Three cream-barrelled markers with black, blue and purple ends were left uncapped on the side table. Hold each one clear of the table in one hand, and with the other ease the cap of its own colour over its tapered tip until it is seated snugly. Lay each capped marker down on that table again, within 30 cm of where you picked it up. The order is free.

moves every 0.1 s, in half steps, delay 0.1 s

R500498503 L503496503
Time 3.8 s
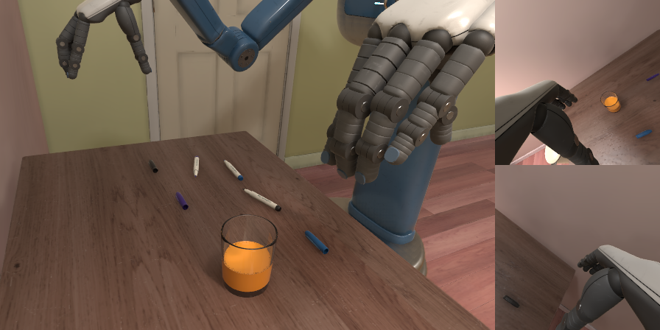C526 R423544457500600500413500451137t521485675i530648677m506649678r482650673l460647646e494544556 L543533340500600500587500549136t521515675i530352677m506351678r482350673l460353646e671514375

R500498503i499500500m500497500
Ri497500500m500473498r500485502l500497502
Ri494500500m501438479r501441491l502469509 L500498503
Ri493500499m502425446r502417458l509424494
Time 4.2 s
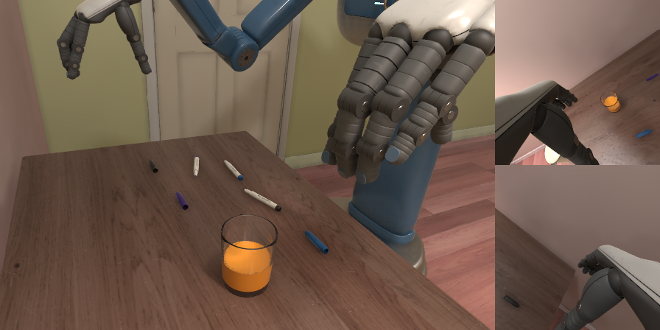C526 R423544457500600500413500451133t521485675i528648677m506629677r482638674l460644648e494544556 L543533340500600500587500549136t521515675i530352677m506351678r482350673l460353646e671514375

Rm503447440r503432425l510415454
Rm502479459r502471436l506448436
Rr501495468l501487452
Rm500499491l500502483
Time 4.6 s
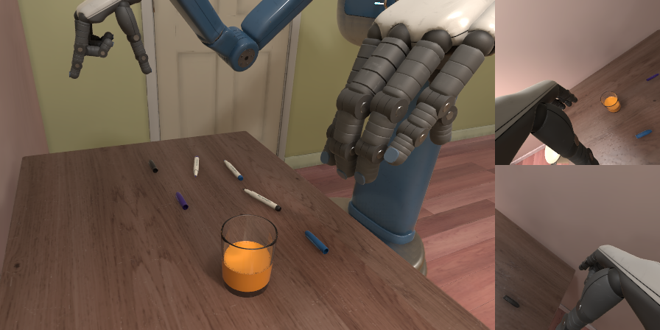C526 R423544457500600500413500451097t521484675i522643678m509562613r485557598l470553598e494544556 L543533340500600500587500549136t521515675i530352677m506351678r482350673l460353646e671514375

Rr501500497l501500495
Rm500500496l501500497 Li499500500m500502500
Rl501500497 Li497500500m500527498r500515502l500503502
Li494500500m500563479r501559491l502531509
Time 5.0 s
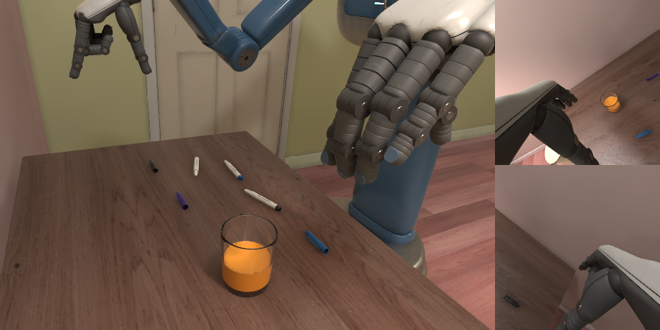C526 R423544457500600500413500451097t521484675i522643678m509562606r486557594l470554587e494544556 L543533340500600500587500549136t521515675i529351677m506353678r482351673l460353646e671514375

Rl500501498 Li493500499m502576446r502583458l509576494
Lm503553440r503568425l510585454
Lm502521459r502529436l506552436
Lm501504485r501505468l501513452
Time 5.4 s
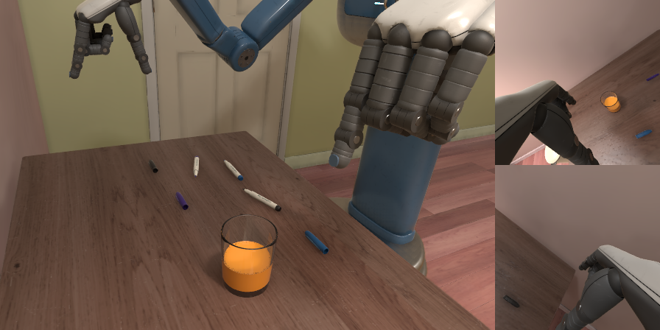C526 R423544457500600500413500451097t521484675i522643678m509562606r486557594l470555585e494544556 L543533340500600500587500549098t521516675i522356678m508437619r485443612l469444620e671514375

Lm501501492r501500493l500498483
Ri500501500 Li500499500m500500493r501500497l501498492
R504500502t500503501i500498500 L501500507t500497501i500502500m500500495
R508506501t500507501i500494500e495498507 L499502511t500493501i500506500
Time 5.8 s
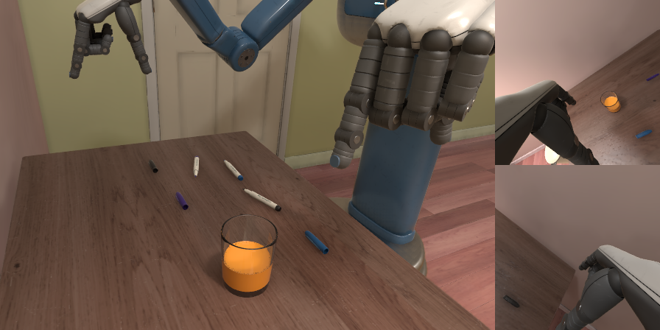C526 R423544457500600500413500451097t521484675i522644678m509562606r486557594l469555585e494544556 L543533340500600500587500549097t521516675i522356678m509438606r486443594l470445587e671514375

R515518496t500510501i500491500e491496518 L495510519500498500500t500490501i500509500
R519530492500502500500t500510501i500491500e489496524 L491516530500496500500t500490501i500509500
R524536491t500510500i500491500e489498524 L489522534500496500500t500490500i500509500
R525536493499502498500t500510500i500490500e497504518 L489522534500496500500t500490500i500510500
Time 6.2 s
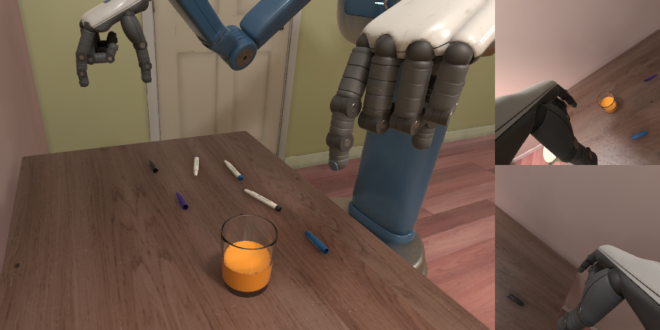C526 R426549455499600501413500452080t522496677i522632678m509562606r486557594l469555585e493544559 L542537345500600500586500551079t522504677i522368678m509438606r486443594l470445585e671515376

R525534490t500511500i500490500e502504512 L489522534500496500500t500489500i500510500
R525534490500502500500t499510500i499490500e497500515 L489522534498496501500t499490500i499510500
R527536492500502500500t499511500i499490500e497502512 L490522536500496500500t500489500i500510500
R527536492t500510500i500489494e508510504 L489522534500494500500t500490500i500511494
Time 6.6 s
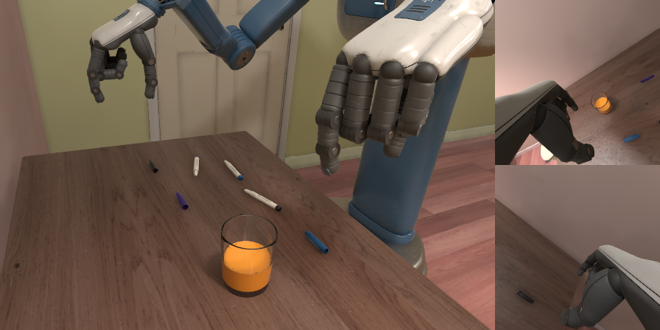C526 R432558453499600501412500453059t521510677i521619678m509562606r486557594l469555585e492544564 L539542352500600500584500554059t521490677i521381678m509438606r486443594l470445585e669520378

R524536491499502498500t501509499i501489488 L489522534t500491499i500511488
R524536491t500509494i501491483 L489522534500496500500t500491494i501509483
R525536490t500510486i501492485 L489522534500496500500t501490486i502508485
R525536490t501508483i502492491 L489522534500496500500t501492483i502508491
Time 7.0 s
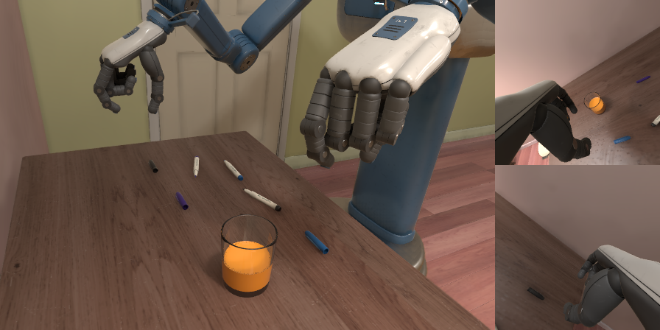C526 R437566450500600500411500454038t522523673i522603662m509562606r486557594l469555585e495547565 L536548359500600500582500557038t522477673i522397662m509438606r486443594l470445585e667524380

R524536491500502500500t500503491i502491497 L491522533500496500500t499497491i501509497
R522536492t501503491i501497499e508508501 L489522534500496500500t500497491i500503499
R524538491500502500500t501506495i500496500e495496509 L489522534500496500500t501494495i500504500
R522538492t502509496e495496509 L489522534500496500500t502491496
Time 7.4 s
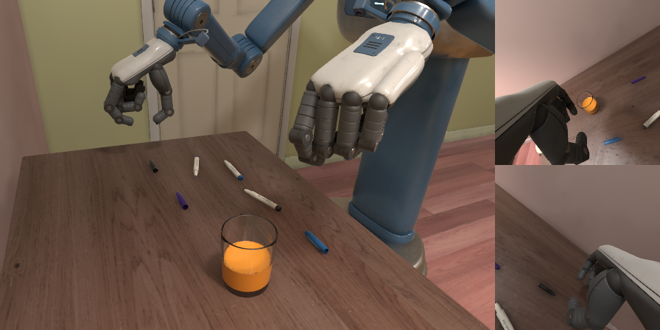C526 R442575448500600501411500455027t523531657i524595656m509562606r486557594l469555585e498551564 L534553366500600500580500560026t522469657i524405656m509438605r486443594l470445585e665529382

R521532494497502500500t500499502i500499500e506504501 L489522534500496500500t500501502i500501500
R515526496t500500499i501497499m500500498r499501499l501501498 L489522534500496500500t500500499i500503499m500500498r500500499l500500498
R509516498t500502499i500499500m500500499r499500500l501500500 L489520534500496500500t500498499i500501500m500499500r499500500l500500499
R506508501500500500500t501503498m500500501 L489522534500496500500t501498498m500500501l500500501
